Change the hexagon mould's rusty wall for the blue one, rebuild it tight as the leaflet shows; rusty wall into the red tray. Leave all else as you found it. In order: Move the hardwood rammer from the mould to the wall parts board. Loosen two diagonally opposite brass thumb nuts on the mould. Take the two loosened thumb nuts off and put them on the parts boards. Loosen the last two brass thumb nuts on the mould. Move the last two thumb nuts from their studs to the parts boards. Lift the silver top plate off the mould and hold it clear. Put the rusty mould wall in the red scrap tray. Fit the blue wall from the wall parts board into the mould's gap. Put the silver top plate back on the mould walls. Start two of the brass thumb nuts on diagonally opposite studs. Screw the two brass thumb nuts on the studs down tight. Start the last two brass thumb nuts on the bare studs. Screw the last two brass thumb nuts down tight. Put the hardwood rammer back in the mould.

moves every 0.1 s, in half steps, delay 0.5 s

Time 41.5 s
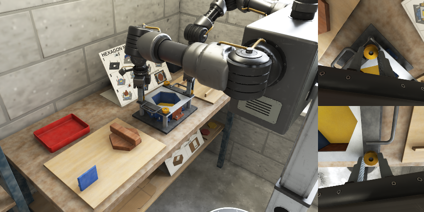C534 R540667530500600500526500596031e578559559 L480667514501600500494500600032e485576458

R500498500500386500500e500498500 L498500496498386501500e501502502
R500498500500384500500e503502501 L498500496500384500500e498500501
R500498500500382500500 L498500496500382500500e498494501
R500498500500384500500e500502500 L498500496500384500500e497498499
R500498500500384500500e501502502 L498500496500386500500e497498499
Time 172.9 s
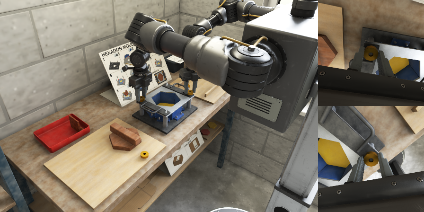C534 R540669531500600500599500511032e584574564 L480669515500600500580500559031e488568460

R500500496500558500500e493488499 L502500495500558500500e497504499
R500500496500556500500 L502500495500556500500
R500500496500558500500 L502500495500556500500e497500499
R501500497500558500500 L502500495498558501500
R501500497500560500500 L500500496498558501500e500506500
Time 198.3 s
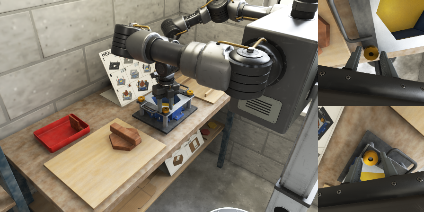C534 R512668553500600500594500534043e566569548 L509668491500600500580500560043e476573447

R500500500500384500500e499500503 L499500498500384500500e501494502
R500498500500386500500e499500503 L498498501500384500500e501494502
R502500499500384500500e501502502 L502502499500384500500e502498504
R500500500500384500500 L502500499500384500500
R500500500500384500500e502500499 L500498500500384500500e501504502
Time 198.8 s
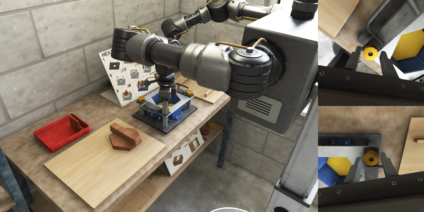C534 R512668553500600500523500597043e566569548 L509668491500600500494500600043e476575447

R499500498500384500500e499502503 L500500500499384498500e500500500
R499500498500386500500 L500498500500386500500
R500500500500384500500 L500500500500384500500e499510498
R501498502500384500500 L502500499500384500500e499504498
R502500499499390498500 L500500500500390500500e500496500
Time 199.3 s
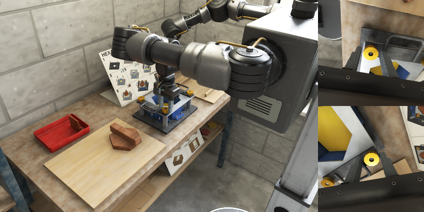C534 R512668553500600500431500573043e566568548 L509668491500600500413500550043e476574447

R500498500499428498500 L500500500500428500500
L500500500
R500498500
R502500499500500500460 L500500500500500500460
R502500499500500500460 L502500499500500500460
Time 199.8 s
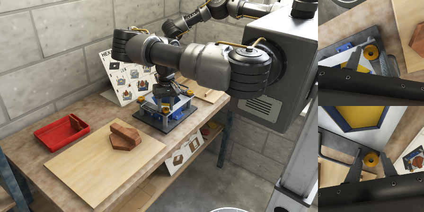C534 R512668553500600500401500485043e565564546 L509668491500600500410500457043e476574447

R500500500501500502460 L502498499500500500460
R500500500500500500490
R500500500500500500490 L500500500500500500490
R500500500500500500490 L500500500500500500490
L500500500500500500490
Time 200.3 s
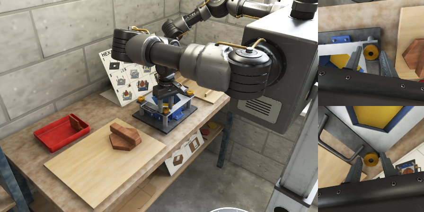C534 R512668553500600500404500471033e565563546 L509668491500600500417500445042e476575447

L500500500500500500490
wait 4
R500500500500544500500 L500500500500544500500
R500500500500588500500 L500500500500588500500e503480507
R500500500501616502500 L500500500500614500500
R500500500501616502500 L500500500500614500500
R500500500500618500500 L500500500500616500500e506474509
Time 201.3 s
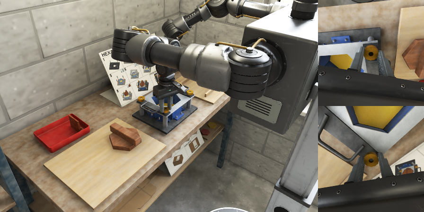C534 R512668553500600500404500471032e565563546 L509668491500600500417500445031e476575447

R502500499500616500500 L500500500500616500500
R502500499500614500500 L500500500500616500500
R502500499500614500500 L500500500500616500500e508474510
R504500498500616500500 L500500500500616500500
R504500498500616500500 L500500500500616500500
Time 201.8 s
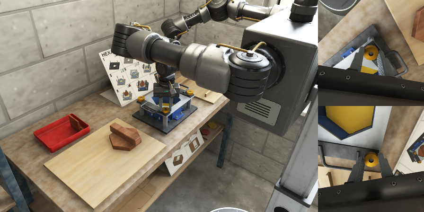C534 R511668553500600500411500546032e566569548 L509668491500600500402500518031e477570449

R504500498500616500500 L500500500500616500500
R505500496500614500500e503512503 L500500500500614500500e515472511
R505500496500616500500e503502503 L500500500500616500500
R505500496499616498500e501496497 L500500500500616500500
R504500494497616499500 L500500500500616500500e503494503
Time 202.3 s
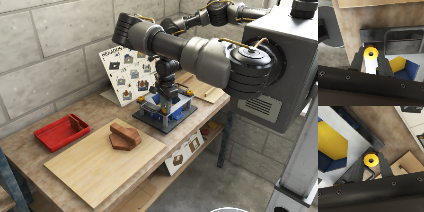C534 R511668553500600500489500599032e568575550 L509668491500600500461500592031e479564451

R504500494497616499500e497504499 L500500500500618500500
R504500494497616499500e499498498 L500500500500616500500e500502500
R502500495498616501500e497496499 L500500500500618500500e503500501
R501500493498616501500e500498500 L500500500500616500500e497508497
R501500493498616501500e500500500 L500500500500616500500e498504496
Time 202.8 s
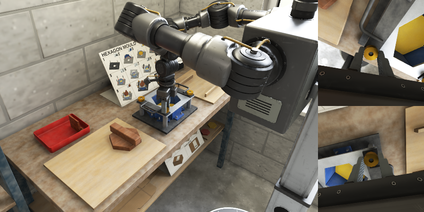C534 R511668554499600501577500564032e568577550 L509668491500600500554500584031e482558453

R500500494498616501500e500502500 L500500500500616500500
R500500494498616501500e500502500 L500500500500618500500e499500498
R500500494500616500500e499504498 L500500500500618500500
R498500494500616500500e502498499 L500500500500616500500e496506500
R498500494500616500500e501496497 L500500500500616500500
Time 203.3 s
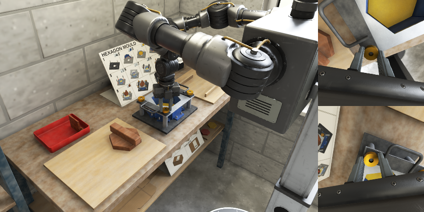C534 R512668554500600501596500471032e568577550 L509668491500600500600500501031e482559453

R498500496501614502500 L500500500500616500500e497502497
R498500496501614502500e503502501 L500500500500616500500e498500496
R497500497501616502500e498500501 L500500500500616500500
R497500497500616500500e498502496 L500500500500616500500
R497500499500610500511 L500500500500610500512
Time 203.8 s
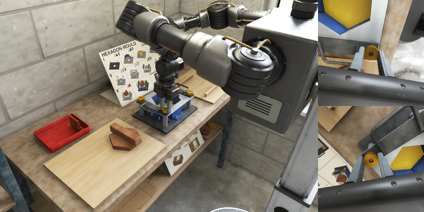C534 R512668554501600500529500404032e568577549 L509668491500600500556500417031e482558454

R497500499500572500500 L500500500500572500500
R497500499500530500500 L500500500500530500500
hold
R500500500500494500500 L499500498500494500500
R502500499501456502500 L499498498500456500500
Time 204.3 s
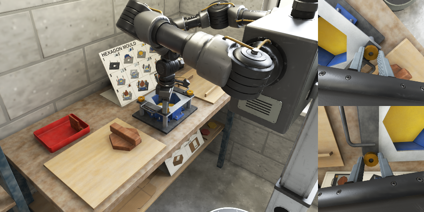C534 R512668553501600500436500423032e568578550 L509668491500600500462500408031e484556455

R503500501500414500500e500478500 L500500500500414500500
R500500500500388500500 L500500500500388500500
R498498501500386500500 L500500500500386500500
R499500498500384500500 L499500498500384500500
R500498500500384500500e494472496 L500500500500384500500
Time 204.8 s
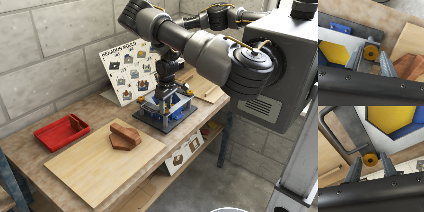C534 R511669553500600500423500436043e568579550 L509668491500600500445500417043e484556455

R502500499500384500500 L500500500500384500500
R500498500500384500500 L500500500500384500500e489522489
R500500500500384500500e495488498 L502500499500384500500
R500498500500384500500 L500500500500384500500
R502500499500384500500e502502504 L500500500501384502500
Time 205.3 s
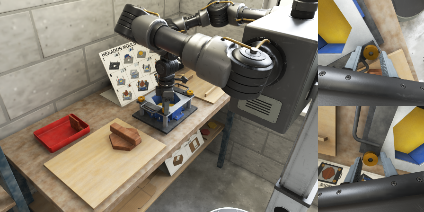C534 R512669553500600500505500400043e567573549 L509668491500600500533500406043e480562452

R500498500500386500500 L500500500501384502500
R500500500500384500500e501506502 L500500500500384500500
R500500500500384500500 L500500500500386500500
R500500500500384500500e501504502 L500500500500384500500
R500500500500384500500e500500500 L502500499500384500500
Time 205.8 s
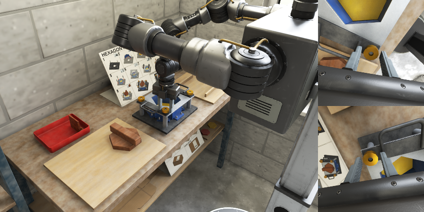C534 R512669553500600500586500449043e566569548 L509668491500600500597499476043e477568449

R500500500500386500500e503502501 L500500500500384500500e502506499
R500500500500384500500e500498500 L502500499500384500500e503496503
R500498500500384500500e500500500 L500498500500384500500
R502500499500384500500e503498501 L502500499500384500500e503502501
R500500500500384500500e501500502 L500500500500384500500e501496502
